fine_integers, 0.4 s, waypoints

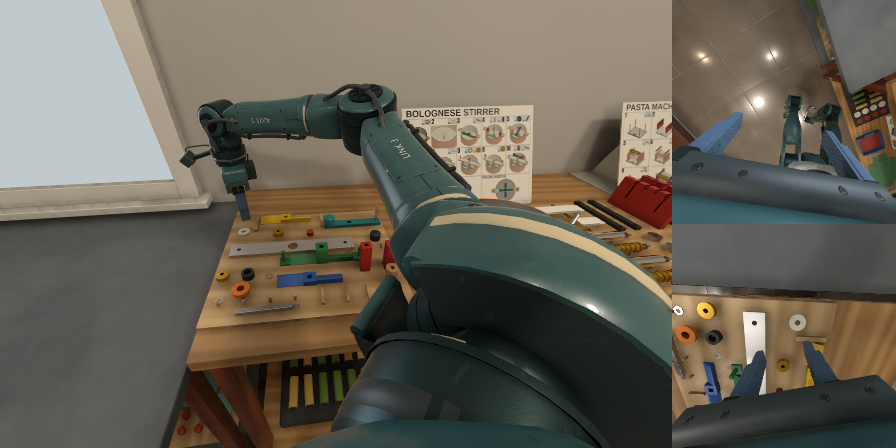R 559 -384 99, -2 0 -100, 83 -55 -1, 52. L 291 248 270, 0 0 -100, 0 -100 0, 110. Base. Head -56 36. Camera 78 -73 437, 45 -67 -59, -83 -56 0
55926,-38428,9858,-27633,-14857,242,5176,29067,24829,27010,-31415,4,-5,11000,0,0,0,-9759,6299

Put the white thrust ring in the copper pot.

59138,-39060,6858,-28995,-12013,74,5176,29059,24836,27013,-31419,4,3,11000,-10,5,-1,-9749,6296
